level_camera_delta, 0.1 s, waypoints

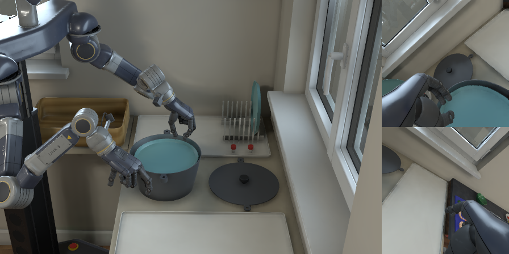R -171 950 1247, 0 100 0, 96 0 -26, 96, tips 15 -13 123, 24 106 124, 6 106 125, -10 40 66, -21 39 60. L -28 989 1600, -9 100 0, -100 -9 1, 18, tips 15 -31 124, 24 -63 125, 6 -63 125, -10 -40 66, -22 -40 59. Base. Camera 1206, 0 51 86, 100 -1 0

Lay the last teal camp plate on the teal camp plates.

R500499500501501500500t500500500i500500500m500500500r500500500l500500500 L550492563503501483501t500500500i500500500m500500500r500499500l501500500 B500500500
